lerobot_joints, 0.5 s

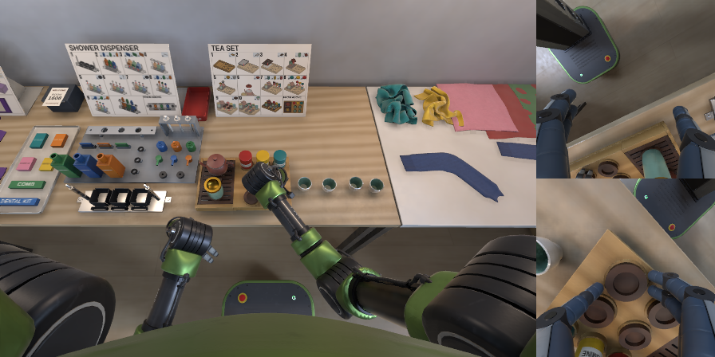R joints -36 6 90 -39 -87 -103, 473 -22 856, 0 0 -100, -74 67 0, 60, tips 0 -39 145, 12 38 147, -12 38 146. L joints -17 -33 134 -37 -87 -111, 282 230 917, 0 0 -100, 58 82 0, 126, tips 0 75 145, 12 -74 146, -12 -74 146. Torso joints 707. Base. Head 0 62. Camera 96 1 1694, 47 0 -88, 0 -100 0
{"right_j1.pos": -35.8, "right_j2.pos": 5.8, "right_j3.pos": 90.5, "right_j4.pos": -39.0, "right_j5.pos": -87.4, "right_j6.pos": -103.3, "right_grip.pos": 48, "right_thumb_x.pos": 0.0, "right_thumb_y.pos": -39.0, "right_thumb_z.pos": 144.7, "right_index_x.pos": 11.5, "right_index_y.pos": 38.4, "right_index_z.pos": 146.6, "right_middle_x.pos": -11.5, "right_middle_y.pos": 37.7, "right_middle_z.pos": 146.2, "left_j1.pos": -16.8, "left_j2.pos": -33.5, "left_j3.pos": 134.0, "left_j4.pos": -37.5, "left_j5.pos": -86.7, "left_j6.pos": -110.8, "left_grip.pos": 100, "left_thumb_x.pos": 0.0, "left_thumb_y.pos": 75.3, "left_thumb_z.pos": 145.3, "left_index_x.pos": 11.5, "left_index_y.pos": -74.2, "left_index_z.pos": 146.4, "left_middle_x.pos": -11.5, "left_middle_y.pos": -74.2, "left_middle_z.pos": 146.4, "t1.pos": 707.4, "forward.pos": 0.0, "left.pos": 0.0, "turn_left.pos": 0.0, "pan.pos": -0.1, "tilt.pos": 62.0}

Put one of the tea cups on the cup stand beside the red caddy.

{"right_j1.pos": -35.9, "right_j2.pos": 5.8, "right_j3.pos": 92.2, "right_j4.pos": -38.9, "right_j5.pos": -88.7, "right_j6.pos": -104.3, "right_grip.pos": 52, "right_thumb_x.pos": 0.0, "right_thumb_y.pos": -41.7, "right_thumb_z.pos": 145.6, "right_index_x.pos": 11.5, "right_index_y.pos": 41.3, "right_index_z.pos": 146.6, "right_middle_x.pos": -11.5, "right_middle_y.pos": 41.1, "right_middle_z.pos": 146.1, "left_j1.pos": -16.8, "left_j2.pos": -33.5, "left_j3.pos": 134.0, "left_j4.pos": -37.5, "left_j5.pos": -86.7, "left_j6.pos": -110.7, "left_grip.pos": 100, "left_thumb_x.pos": 0.0, "left_thumb_y.pos": 76.1, "left_thumb_z.pos": 145.1, "left_index_x.pos": 11.5, "left_index_y.pos": -74.2, "left_index_z.pos": 146.5, "left_middle_x.pos": -11.5, "left_middle_y.pos": -74.2, "left_middle_z.pos": 146.5, "t1.pos": 707.4, "forward.pos": -0.2, "left.pos": -0.1, "turn_left.pos": 0.0, "pan.pos": -0.1, "tilt.pos": 61.9}
